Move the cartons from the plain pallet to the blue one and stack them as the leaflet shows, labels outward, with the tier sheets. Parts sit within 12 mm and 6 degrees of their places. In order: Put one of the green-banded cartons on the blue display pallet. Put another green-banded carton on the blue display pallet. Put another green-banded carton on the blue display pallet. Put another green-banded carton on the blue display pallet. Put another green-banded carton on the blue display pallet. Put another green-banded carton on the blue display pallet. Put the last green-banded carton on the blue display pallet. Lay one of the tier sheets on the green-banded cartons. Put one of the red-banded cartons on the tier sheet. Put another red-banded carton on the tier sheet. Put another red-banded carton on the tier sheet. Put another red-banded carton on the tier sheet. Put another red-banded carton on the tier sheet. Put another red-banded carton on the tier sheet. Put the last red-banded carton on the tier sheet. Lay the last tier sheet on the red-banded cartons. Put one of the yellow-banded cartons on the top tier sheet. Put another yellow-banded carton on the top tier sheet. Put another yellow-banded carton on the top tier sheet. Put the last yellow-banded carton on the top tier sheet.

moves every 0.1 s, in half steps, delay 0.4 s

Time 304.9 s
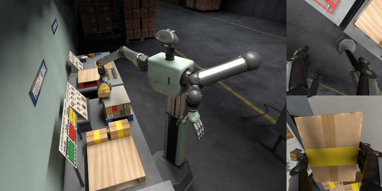C533 R385754683501600499599499511124t500422643i523564647m500564646r477564647e448647667 L557688445500600500428500569126t500576645i523426647m500426647r477426647e628593462

R502502507
R503496500501500501500
hold
hold
hold
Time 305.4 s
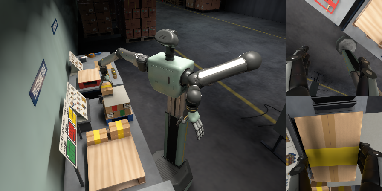C533 R385759698501600499596499529124t500422643i523564647m500564646r477564647e442649662 L557688445500600500428500569126t500576645i523426647m500426647r477426647e628593462

hold
Rt500513505
R503496497
hold
hold
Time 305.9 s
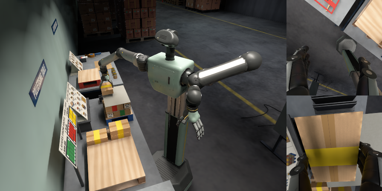C533 R385759698501600500596499529124t500422643i523564647m500564646r477564647e442649662 L557688445500600500428500569126t500576645i523426647m500426647r477426647e628593462

hold
R516490479
R527482460499500501500
R531480456
R527484460e538490526
R518490473
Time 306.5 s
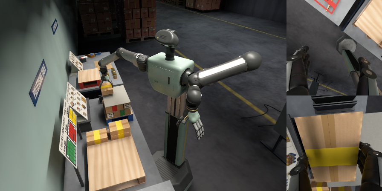C533 R385759697501600500596499529124t500422643i523564647m500564646r477564647e442649662 L557688445500600500428500569126t500576645i523426647m500426647r477426647e628593462

hold
hold
hold
R496502520
R493506542
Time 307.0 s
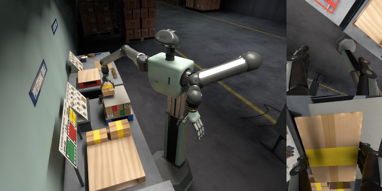C533 R392756687500600500596500529124t500422643i523564647m500564646r477564647e453645669 L557688445500600500428500569126t500576645i523426647m500426647r477426647e628593463

R489514552501502501500
R487520550
R491524535
R497526516
R502526504
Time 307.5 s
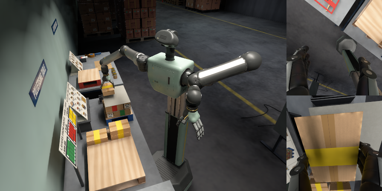C533 R390757692500600499596500529124t500422643i523564647m500564646r477564647e450646668 L557688445500600500428500569126t500576645i523426647m500426647r477426647e628593463

R504520501m500486503r500491502
R504510498
hold
hold
hold
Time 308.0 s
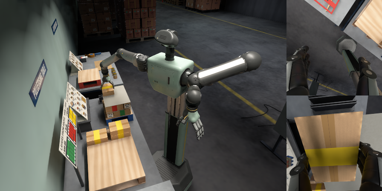C533 R387764700500600500596500528124t500422643i523564647m500564646r477564647e442651663 L557688445500600500428500569126t500576645i523426647m500426647r477426647e628593463

R501500501500500500500
hold
hold
hold
Rt500508503i500496501m500493501r500495501
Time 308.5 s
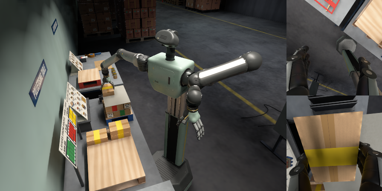C533 R388765700499600500596501528124t500421643i523563647m500563647r477563647e442651663 L557689445500600500428500569126t500576645i523426647m500426647r477426647e628593463

Rt500501500i500499500m500499500r500499500
Rt500499500i500501500m500501500r500501500
hold
Rt500500501i500501500m500501500r500501500
Rt500501500i500501500r500501500
Rt500498499i500504501m500504501r500504501
Rt500496496i500509499m500508500r500509499
Rt500494495i500513497m500514497r500513497
Rt500496497m500510497
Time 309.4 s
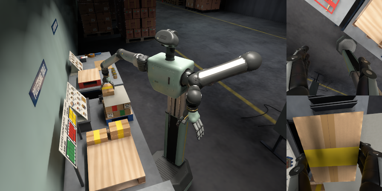C533 R387765700499600500596501528126t500418642i523566647m500566646r477566647e442651662 L557688445500600500428500569126t500576645i523426647m500426647r477426647e628593463

Rt500499499i500506497
Rt500502502
Rt500504503m500501499r500501499
Rt500504503
Rt500504503
hold
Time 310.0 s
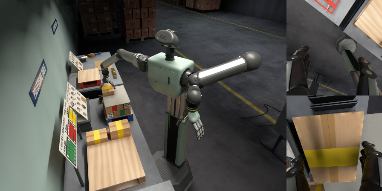C533 R388766700499600500596501528126t500413638i523579644m500579644r477579644e442651662 L557688445500600500428500569126t500576645i523426647m500426647r477426647e628593463

Rt500502501
hold
R503498500t500502500
hold
hold
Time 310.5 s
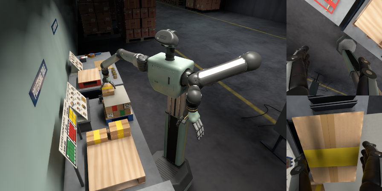C533 R387766700499600500596501528126t500419642i523579643m500580643r477580644e442651662 L557688445500600500428500569126t500576645i523426647m500426647r477426647e628593463

R504470498
R504442490500502500500
R503430463500512500500
R500436428499522499500t500499500
R495460400499530499500
R494488380500536500500e519502512
R492508373500538500500e506518505
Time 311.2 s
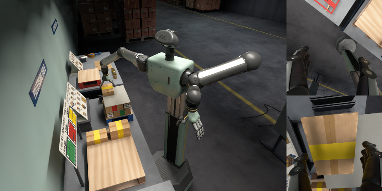C533 R388756696499600500597501524126t500420642i523579643m500580643r477580643e447646666 L557688445500600500428500569126t500576645i523426647m500426647r477426647e628593463

R492518370499540499500
R495528376499538499500
R497534374500538500500
R497536380500538500500
R497536380497536500500
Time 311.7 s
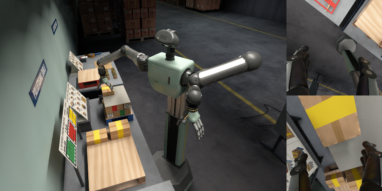C533 R386753666500600500600500491126t500418642i523579643m500580643r477580643e451646668 L557688445500600500428500569126t500576645i523426647m500426647r477426647e627593462

R497538377497536500500
R496538378500538500500
R497538377500538500500
R496538381500536500500
R497540377499538501500
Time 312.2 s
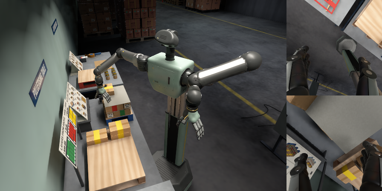C533 R384764632500600500591500458126t500419642i523579643m500580643r477580644e438650659 L557688445500600500428500569126t500576645i523426647m500426647r477426647e627593462

R497538380499538501500
R498540378499536499500
R497540380499536499500
R496538381500538500500
R496538381499538501500
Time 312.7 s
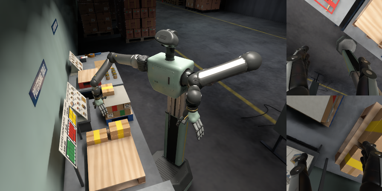C533 R382775598500600500570500429126t500419642i523579643m500580643r477580644e421653638 L557688445500600500428500569126t500576645i523426647m500426647r477426647e628593463

R498536388499534501500e478536398
R500534398500530500500
R498524418500524500500
R501518445499518501500
R500508473499510501500
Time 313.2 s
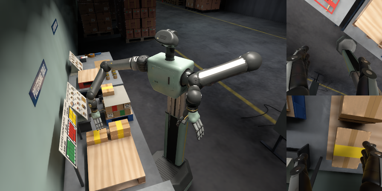C533 R380786569500600500544500410126t500419642i523579643m500580643r477580643e412661616 L557689445500600500428500569126t500576645i523426647m500426647r477426647e628593463

R501502493
hold
hold
hold
hold
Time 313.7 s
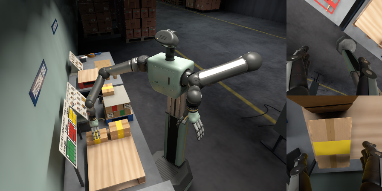C533 R380791552500600500528500404126t500419642i523579643m500580643r477580644e411668598 L557689445500600500428500569126t500576645i523426647m500426647r477426647e628593463

R500498503
hold
hold
R500498503
hold
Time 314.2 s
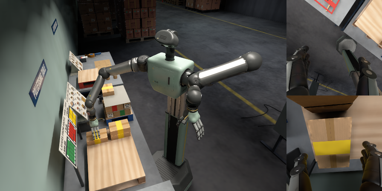C533 R380791552500600500529499404126t500419642i523579643m500580643r477580643e411668598 L557689445500600500428500569126t500576645i523426647m500426647r477426647e628593463

hold
R501500501
R501504501
R500508503
R500510503
R500510503
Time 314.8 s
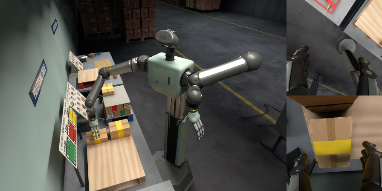C533 R379791553500600500529499404126t500419642i523579643m500580643r477580643e411668598 L557689445500600500428500569126t500576645i523426647m500426647r477426647e628593463

R500508503501502501500
R500508503
R500510503
R500510503
R500508503
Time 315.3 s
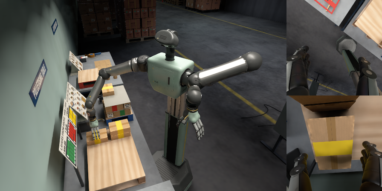C533 R379794553500600500529500404126t500419642i523579643m500580643r477580644e411670597 L557689445500600500428500569126t500576645i523426647m500426647r477426647e628593463

R500508503
R503510503
R503510503
R501510501
R500510500
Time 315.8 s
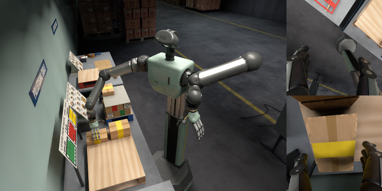C533 R378797554500600500528500404126t500419642i523579643m500580643r477580643e412672595 L557689445500600500428500569126t500576645i523426647m500426647r477426647e628593463

R501510501
R501508501
R501510501
R503510500
R503510500
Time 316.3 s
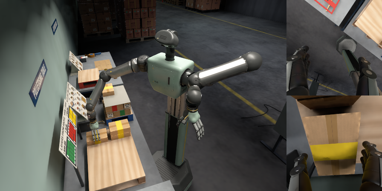C533 R379800554500600500528500404126t500419642i523579643m500580643r477580643e412674594 L557689445500600500428500569126t500576645i523426647m500426647r477426647e628593463

R501508501
R501508501
hold
hold
hold
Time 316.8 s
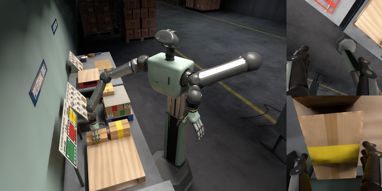C533 R379803554500600500528500404126t500419642i523579643m500580643r477580644e413677592 L557689445500600500428500569126t500576645i523426647m500426647r477426647e628593463

Rt500503501i500498501m500498501r500497501
Rt500506503i500495503m500495503r500494503
Rt500510503i500491503m500491503r500491503
Rt500510502i500489502m500489502r500490502
Ri500490501m500489501
Rt500499500i500499500m500499500r500499500
Ri500498502m500499502r500498502
